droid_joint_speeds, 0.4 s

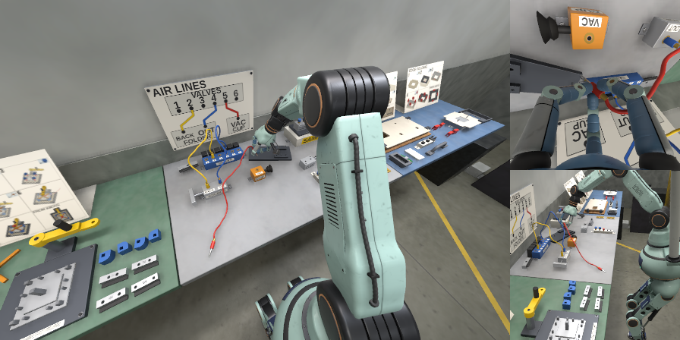R joints 17 31 87 35 47 -105, 592 -81 983, 30 31 -90, 36 84 41, 9, tips 0 -13 144, 14 4 146, -10 2 141. Torso joints 273. Base. Head -25 48. Camera 44 177 1522, 61 -28 -74, -42 -91 0

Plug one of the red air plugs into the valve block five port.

[-0.02, 0.49, -0.68, 0.60, 0.40, 0.06, 1.00, 0.000, 0.000, 0.000, 0.000, 0.000, 0.000, 0.000, 0.000, 0.000, 0.000, 0.000, 0.000, 0.000, 0.00, 0.00]
